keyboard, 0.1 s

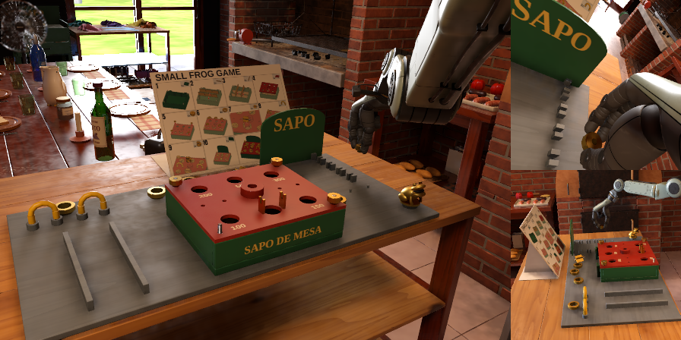R 298 411 1155, 1 100 -1, -17 1 99, 20, tips 19 36 149, 30 75 150, 8 75 150, -13 52 67. Base. Camera 522, 1 39 92, 100 -3 0

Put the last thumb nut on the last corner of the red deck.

> x15 B -24 0 0.0
